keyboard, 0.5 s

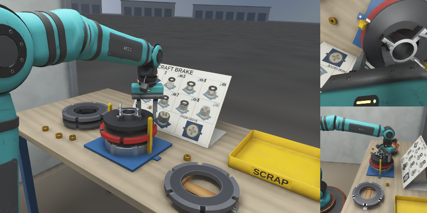R -34 354 843, 1 100 0, -99 1 -15, 44. Camera 482, 1 35 94, 100 -4 0

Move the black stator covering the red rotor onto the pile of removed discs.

> r51 w1 x10
